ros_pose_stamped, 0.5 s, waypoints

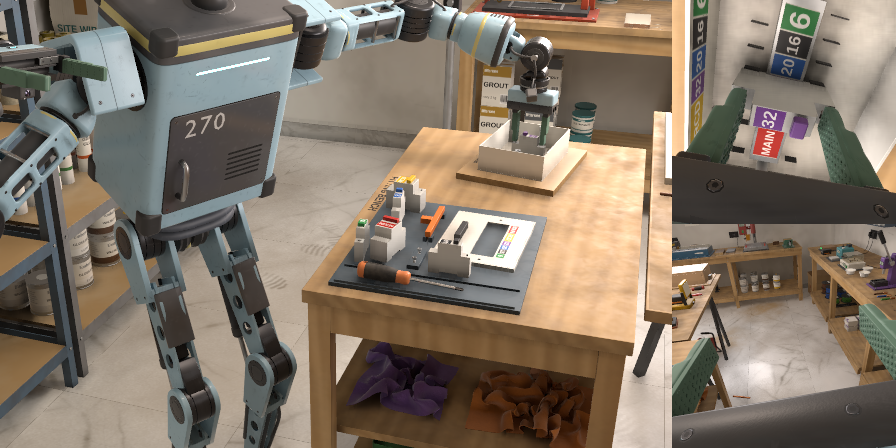R 372 -436 1333, 91 40 -7, 41 -90 15, 110. L 288 755 934, 0 -1 -100, -94 -35 0, 57. Base. Camera 1532 -961 1678, -68 60 -43, 66 75 -1
right_pose: {position: {x: 0.3719, y: -0.4357, z: 1.3334}, orientation: {x: -0.701, y: -0.204, z: -0.677, w: 0.091}}
right_gripper: {position: 0.1100}
left_pose: {position: {x: 0.2877, y: 0.7548, z: 0.9340}, orientation: {x: 0.821, y: -0.571, z: 0.002, w: 0.003}}
left_gripper: {position: 0.0570}
base: {forward: 0.0000, left: 0.0000, turn_left: 0.000}

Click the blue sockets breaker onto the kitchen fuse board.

right_pose: {position: {x: 0.3723, y: -0.4361, z: 1.3331}, orientation: {x: -0.703, y: -0.203, z: -0.676, w: 0.091}}
left_pose: {position: {x: 0.2884, y: 0.7523, z: 0.9573}, orientation: {x: 0.818, y: -0.575, z: 0.002, w: 0.005}}
base: {forward: -0.0001, left: 0.0001, turn_left: 0.000}
